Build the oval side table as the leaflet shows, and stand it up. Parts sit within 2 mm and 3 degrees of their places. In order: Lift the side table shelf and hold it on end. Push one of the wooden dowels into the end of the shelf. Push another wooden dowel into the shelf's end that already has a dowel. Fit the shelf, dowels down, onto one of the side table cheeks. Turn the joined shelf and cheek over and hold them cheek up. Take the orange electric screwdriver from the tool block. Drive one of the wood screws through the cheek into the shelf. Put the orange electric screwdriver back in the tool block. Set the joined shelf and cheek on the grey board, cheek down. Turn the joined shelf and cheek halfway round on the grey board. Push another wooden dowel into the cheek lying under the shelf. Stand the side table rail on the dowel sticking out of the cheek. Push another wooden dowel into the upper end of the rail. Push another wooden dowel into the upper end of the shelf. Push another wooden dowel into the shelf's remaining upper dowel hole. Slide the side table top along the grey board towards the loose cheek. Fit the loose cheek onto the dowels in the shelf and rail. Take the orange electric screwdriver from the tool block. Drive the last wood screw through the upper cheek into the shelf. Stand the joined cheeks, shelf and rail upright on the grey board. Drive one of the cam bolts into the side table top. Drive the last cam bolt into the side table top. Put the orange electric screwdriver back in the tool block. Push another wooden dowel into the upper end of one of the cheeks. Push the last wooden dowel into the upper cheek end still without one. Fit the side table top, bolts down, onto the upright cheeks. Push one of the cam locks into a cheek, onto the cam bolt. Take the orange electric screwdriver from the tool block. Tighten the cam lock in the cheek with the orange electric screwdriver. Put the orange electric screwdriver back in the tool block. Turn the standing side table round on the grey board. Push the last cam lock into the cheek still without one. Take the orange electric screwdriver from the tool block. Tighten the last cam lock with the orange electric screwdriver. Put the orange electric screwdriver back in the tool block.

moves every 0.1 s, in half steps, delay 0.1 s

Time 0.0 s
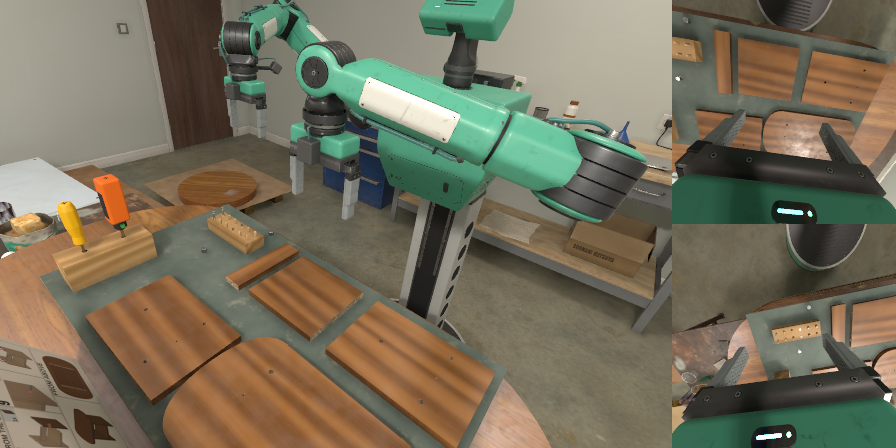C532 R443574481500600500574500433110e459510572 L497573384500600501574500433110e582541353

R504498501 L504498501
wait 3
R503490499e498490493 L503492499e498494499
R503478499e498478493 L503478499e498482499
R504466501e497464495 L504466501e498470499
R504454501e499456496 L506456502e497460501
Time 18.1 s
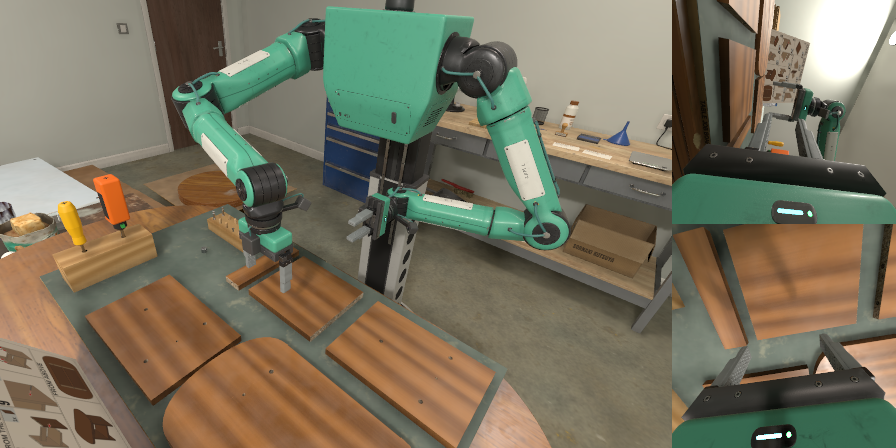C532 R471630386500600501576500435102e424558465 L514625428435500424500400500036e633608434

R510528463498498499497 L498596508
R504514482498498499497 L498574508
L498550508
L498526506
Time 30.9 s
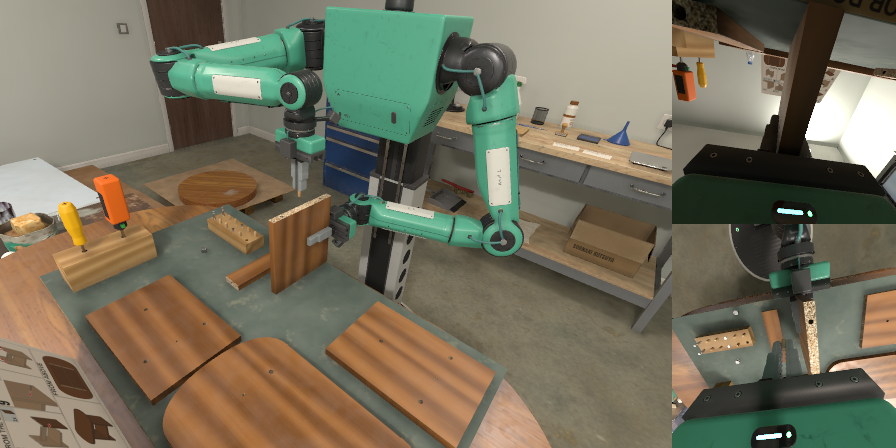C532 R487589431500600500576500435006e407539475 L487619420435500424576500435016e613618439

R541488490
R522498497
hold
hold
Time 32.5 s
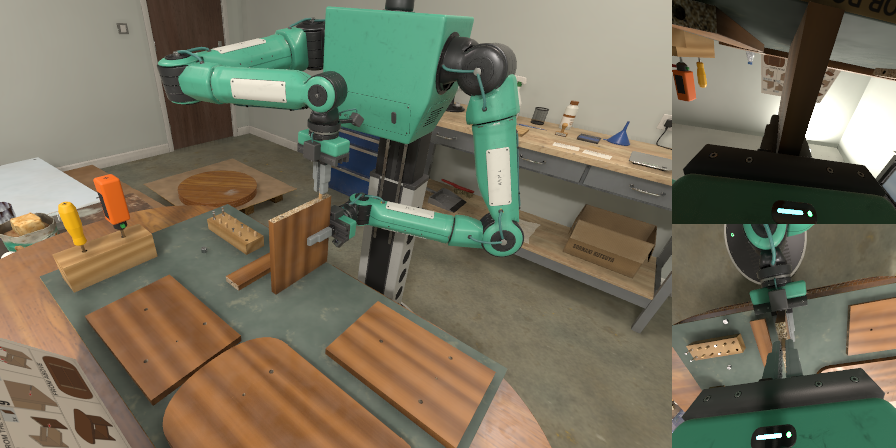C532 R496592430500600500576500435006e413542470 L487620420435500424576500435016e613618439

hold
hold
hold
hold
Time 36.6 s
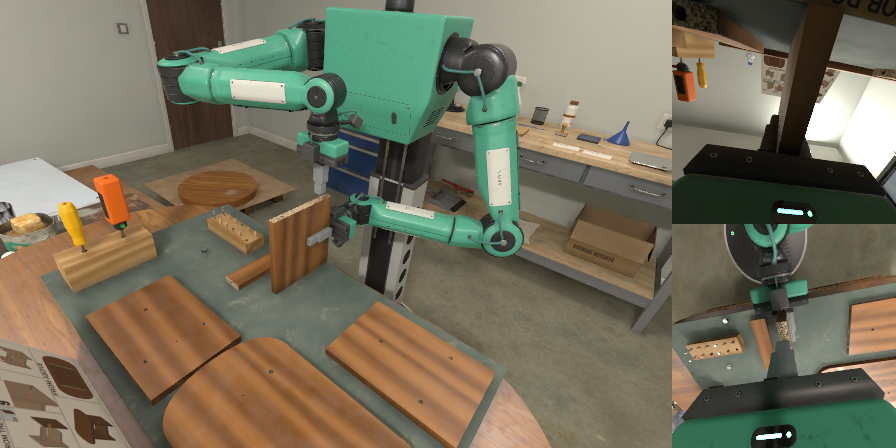C532 R493589430499600500576500435000e409539473 L487620420435500424576500435016e613618439

R430538534500500500510
R428564536500500500509
R429570532500500500520
R434572529
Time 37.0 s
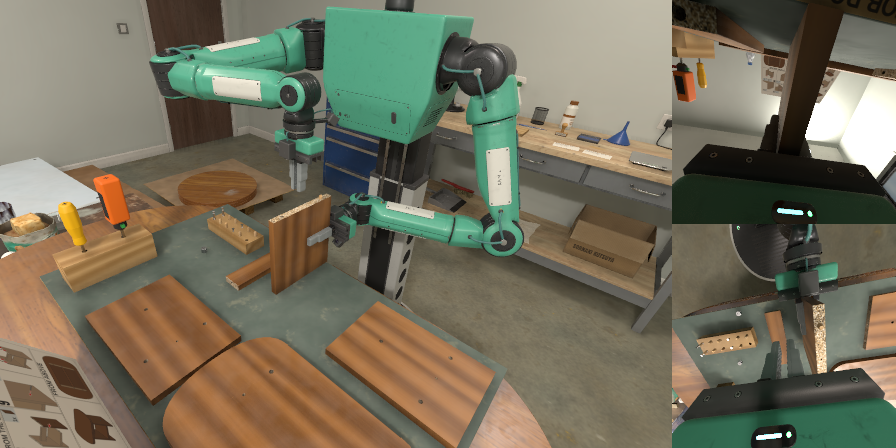C532 R478597437500600500576500435010e399544489 L487620420435500424576499435016e613618439

R434574529
R434574529
R434576529
R439576527
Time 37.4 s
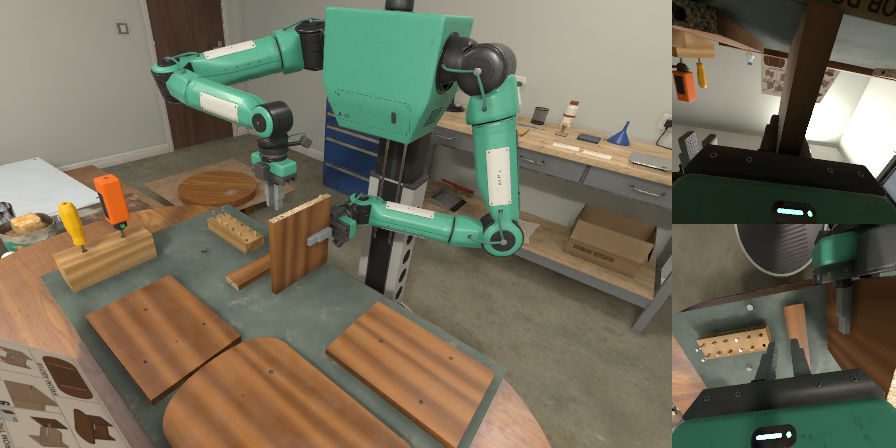C532 R463614443500600500576500435020e393550506 L487620420435500424576499435016e613618439

R447572523
R463558518
R480540510
R492520504
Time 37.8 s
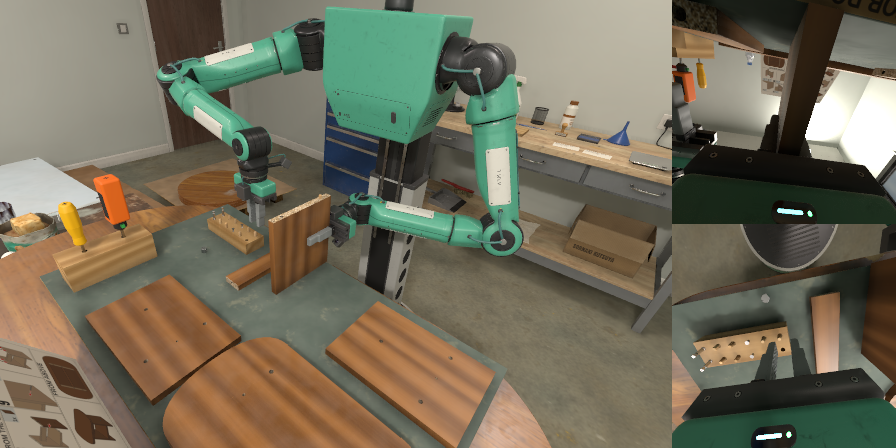C532 R452629447499600500576500435020e392554515 L487620420435500424576499435016e613618439

hold
R502498501
hold
R501500503
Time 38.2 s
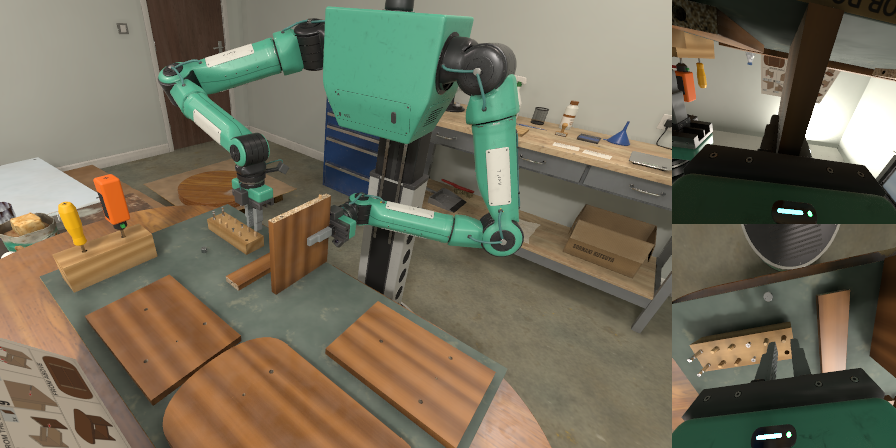C532 R451631448499600500576500435020e392554516 L487620420435500424576499435016e613618439

R503510503501500498500
R506520502
R504524501
R502522501
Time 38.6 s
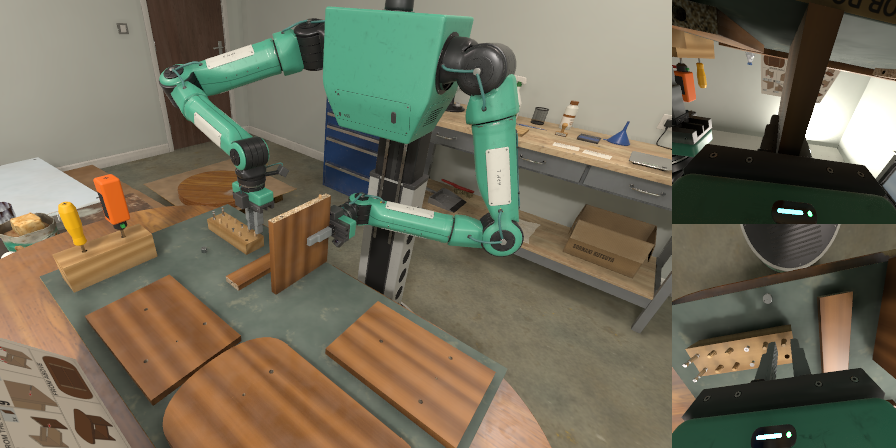C532 R452635448500600500576500435020e392556516 L487620420435500424576499435016e613618439

hold
hold
R502498501500500500480
hold
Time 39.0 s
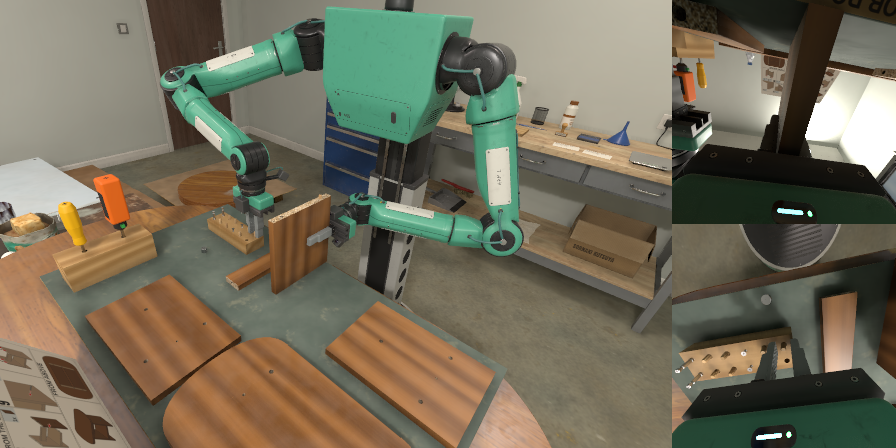C532 R452636448500600500576500435019e393557516 L487620420435500424576499435016e613618439

L502498501
hold
R501496503
R501478503
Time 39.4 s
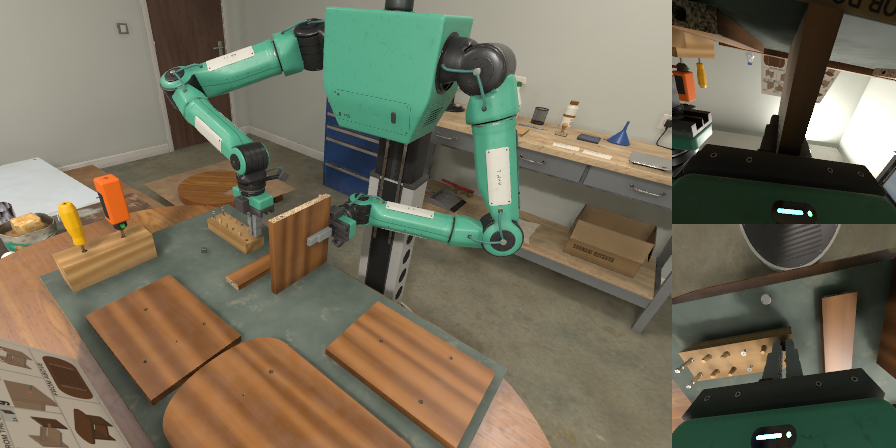C532 R452636448500600500576500435006e392557516 L487620420435500424576500435016e613618439

R503458499
R511442487
R519430473
R529426457
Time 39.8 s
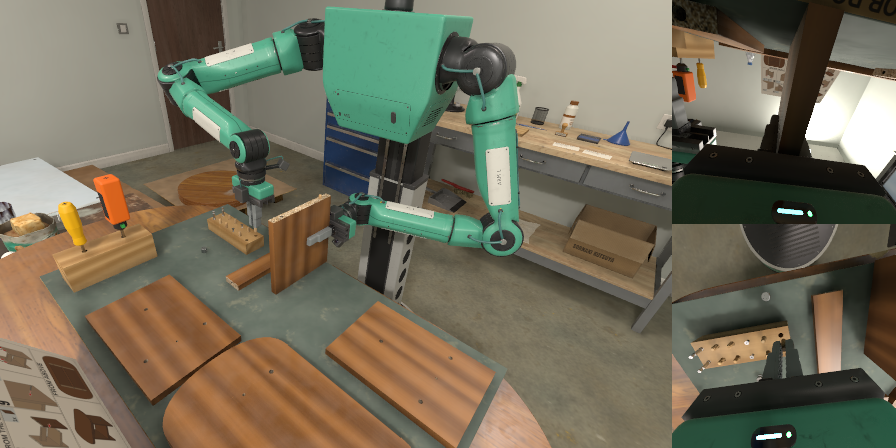C532 R454624445500600500576500435006e392552512 L487620420435500424576499435016e613618439

R535422444
R538422439
R538422439
R536422440
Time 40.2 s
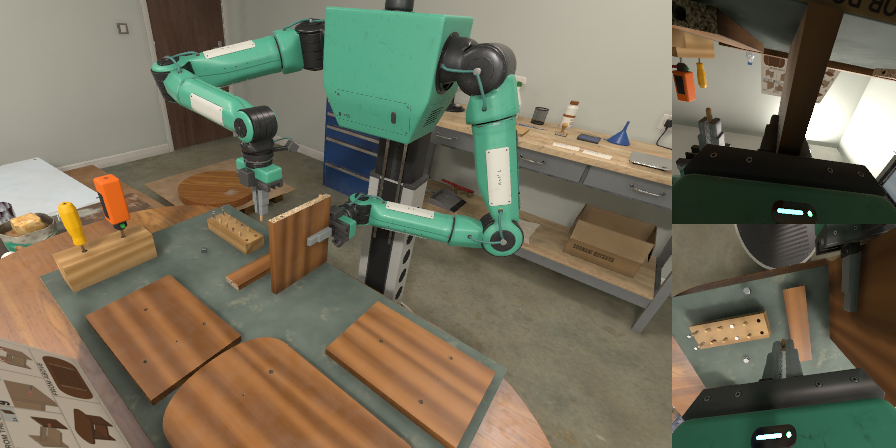C532 R462605430500600500576500435006e396546497 L487620420435500424576500435016e613618439

R536422440
R538422439
R538424439
R538434439
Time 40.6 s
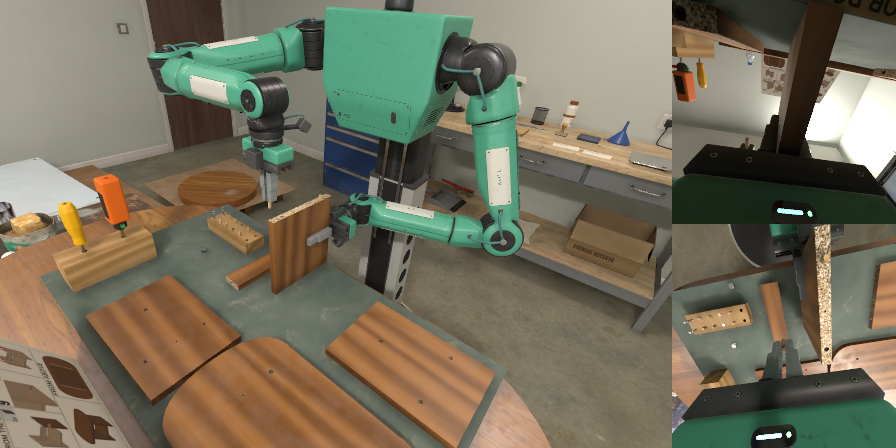C532 R470588416501600500576500435006e402538482 L487620420435500424576500435016e613618439

R538450439
R530482451
R520512471
R508516488
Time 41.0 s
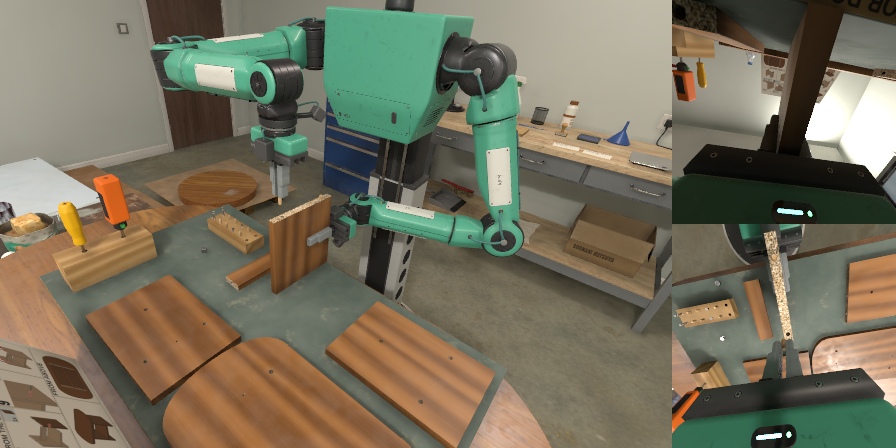C532 R476586407500600501576500435006e409536472 L487620420435500424576500435016e613618439

hold
hold
hold
hold
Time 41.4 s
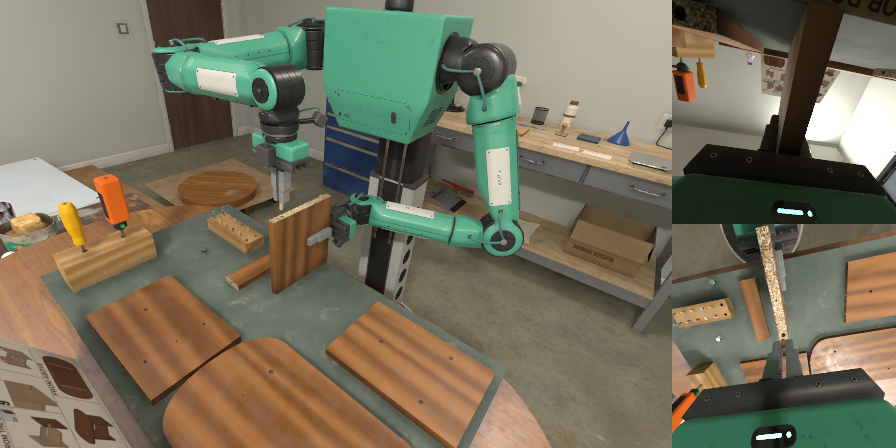C532 R476586406500600500576500435006e410536472 L487620420435500424576500435016e613618439

hold
R501498504
hold
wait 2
R503504503499500502500
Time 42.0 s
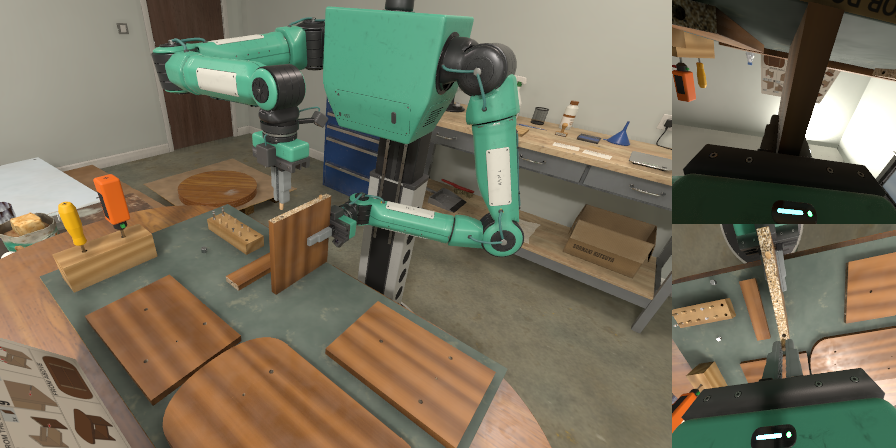C532 R476586407500600500576500435006e410536472 L487620420435500424576500435016e613618439

R505508504
R505514504
R501518503
R497518501
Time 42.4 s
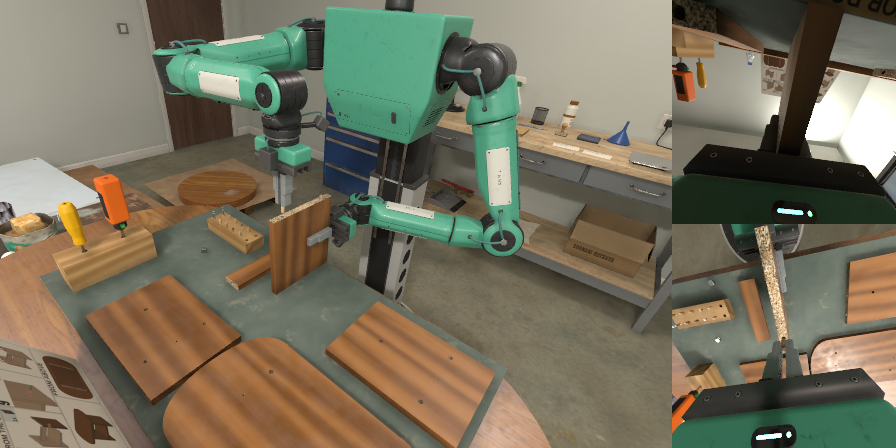C532 R477590407500600500576500435006e410538472 L487620420435500424576500435016e613618439

R498514499
R500514500
R501514503
hold
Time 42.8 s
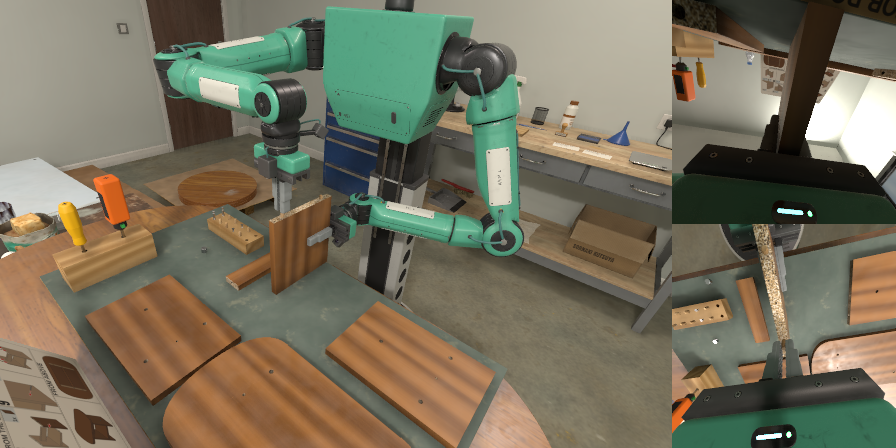C532 R476593407500600500576500435006e410539472 L487620420435500424576500435016e613618439

hold
R503502503
hold
hold
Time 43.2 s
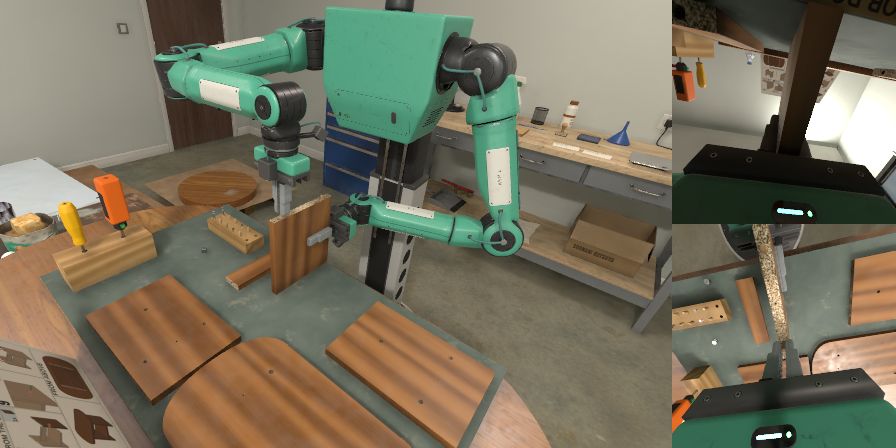C532 R476593407500600500576500435006e410539472 L487620420435500424576500435016e613618439

hold
R501500503500500500510
R501500503500500500508
hold
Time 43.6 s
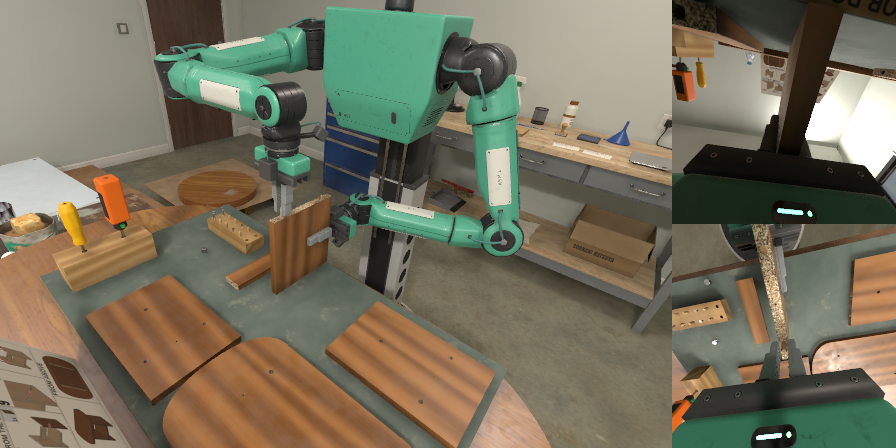C532 R476594407500600500576500435014e410540472 L487620420435500424576500435016e613618439

hold
R501496503
R501486503
R500474500
R500470500
